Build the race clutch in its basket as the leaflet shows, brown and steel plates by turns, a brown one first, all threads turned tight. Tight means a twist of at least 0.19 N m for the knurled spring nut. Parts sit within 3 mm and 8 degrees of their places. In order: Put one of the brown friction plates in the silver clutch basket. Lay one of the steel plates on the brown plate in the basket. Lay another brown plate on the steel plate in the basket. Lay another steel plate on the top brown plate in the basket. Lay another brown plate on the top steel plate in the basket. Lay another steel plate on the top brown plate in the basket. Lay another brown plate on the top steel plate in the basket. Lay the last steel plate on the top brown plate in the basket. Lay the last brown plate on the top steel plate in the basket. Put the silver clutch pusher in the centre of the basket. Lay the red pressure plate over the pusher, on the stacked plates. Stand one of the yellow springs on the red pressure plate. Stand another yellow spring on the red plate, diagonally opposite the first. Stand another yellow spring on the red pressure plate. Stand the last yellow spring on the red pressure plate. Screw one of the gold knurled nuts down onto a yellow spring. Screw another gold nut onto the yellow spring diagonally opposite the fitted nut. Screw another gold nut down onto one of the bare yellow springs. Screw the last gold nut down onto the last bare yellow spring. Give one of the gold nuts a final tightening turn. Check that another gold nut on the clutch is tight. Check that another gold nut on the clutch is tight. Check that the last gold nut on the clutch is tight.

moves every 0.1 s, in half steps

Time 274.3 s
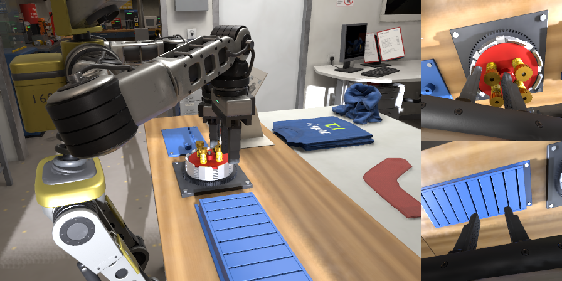C522 R510568400501600501479500598040e466528344 L504593476500600500492500400034e472532541

L500500500500390500500
L500500500500388500500
L500500500500388500500
L500500500500390500500
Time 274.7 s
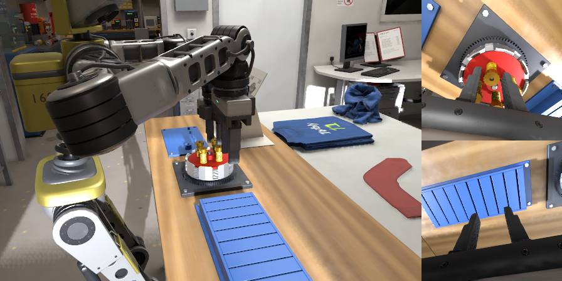C522 R510568400501600500479500598040e466527344 L504593476500600500568500427034e472531541

L500500500502404500466
L500500500502480500500
L500500500500564500500
L500500500498604500500
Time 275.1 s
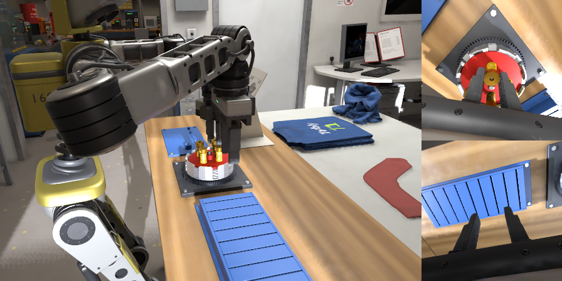C522 R510568400501600500479500598040e466527344 L504593476500600500565500424024e472531541

L500500500500612500500
L500500500500612500500
L500500500500612500500
L500500500500612502500
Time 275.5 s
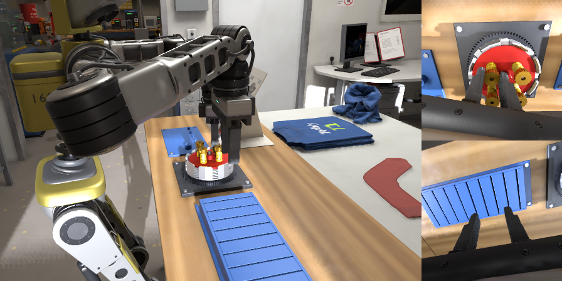C522 R510568400501600500479500598040e466527344 L504593476500600500487500401024e472531541

L500500500500612502500
L500500500500610500500
L500500500500610500500
L500500500500612500500
